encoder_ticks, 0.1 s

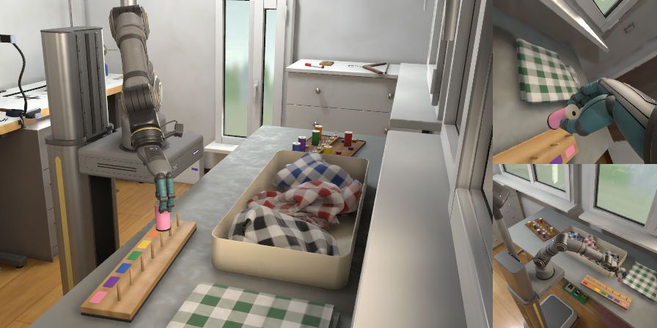R joints 72 33 13 90 5 19 -17, 357 -477 184, 4 -4 -100, 64 -76 6, 22, tips 13 21 105, 20 54 105, 5 56 105. Torso joints 554. Base. Camera 778 -1299 580, -28 90 -32, 95 30 2
2865,2418,2197,3068,2102,2267,1852,22,13,21,105,20,54,105,5,56,105,554,0,0,2048

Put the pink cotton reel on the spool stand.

2896,2456,2211,3011,2106,2292,1820,7,14,38,100,19,47,103,5,49,102,554,0,0,2048
